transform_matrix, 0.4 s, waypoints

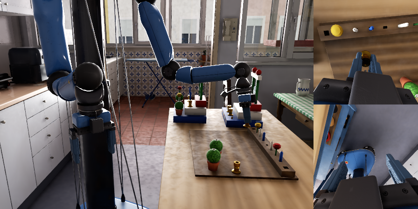R 480 -216 166, 0 0 -100, 0 -100 0, 94. L 471 507 123, 17 12 -98, 59 -81 1, 20. Base. Camera 1123 -431 495, -80 54 -27, 56 83 0
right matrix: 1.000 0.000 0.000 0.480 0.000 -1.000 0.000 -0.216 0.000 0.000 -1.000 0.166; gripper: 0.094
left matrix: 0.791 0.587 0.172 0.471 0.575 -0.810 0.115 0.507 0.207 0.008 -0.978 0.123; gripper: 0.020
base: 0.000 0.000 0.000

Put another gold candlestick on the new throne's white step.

left matrix: 0.807 0.567 0.166 0.374 0.554 -0.824 0.119 0.614 0.205 -0.004 -0.979 0.139; gripper: 0.000
